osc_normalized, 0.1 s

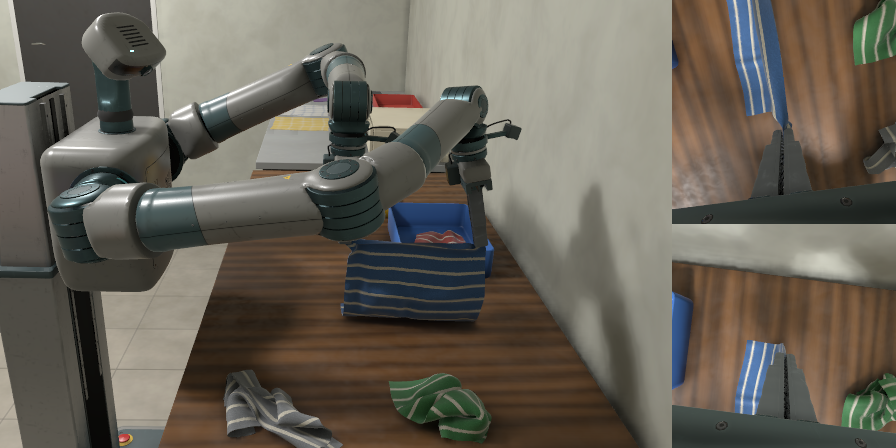R 754 -92 203, 22 0 -97, -2 -100 0, 2. L 496 -86 201, 0 0 -100, -2 -100 0, 2. Base. Camera 449 -1204 676, 2 93 -37, 100 -2 2

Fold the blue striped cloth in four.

[-0.003, -0.047, -0.035, 0.000, 0.000, 0.000, 1.00, -0.003, -0.047, -0.034, 0.000, 0.000, 0.000, 0.96, 0.000, 0.000, 0.000]
